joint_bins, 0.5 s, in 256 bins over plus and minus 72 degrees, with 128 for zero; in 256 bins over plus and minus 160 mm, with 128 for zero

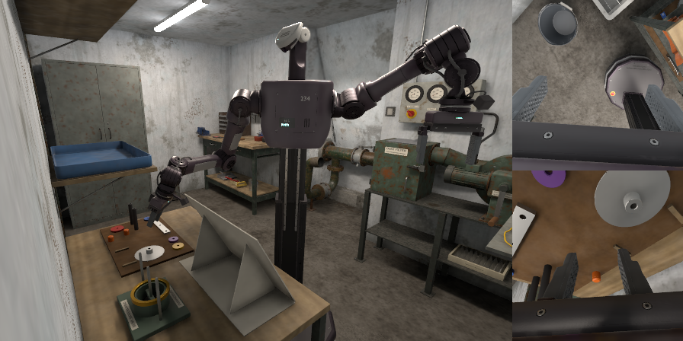R joints -23 18 38 105 -41 -81 103, 297 -555 943, 0 -43 -90, 100 0 0, 44. L joints 142 48 -141 89 -84 32 117, 500 376 1266, 0 0 -100, 0 -100 0, 110. Torso joints 901. Base. Camera 1223 -33 1410, -96 -11 -25, -12 99 0

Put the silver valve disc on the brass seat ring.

152 130 119 95 140 128 131 102 129 129 128 129 128 128 128 255 128 128 128 128
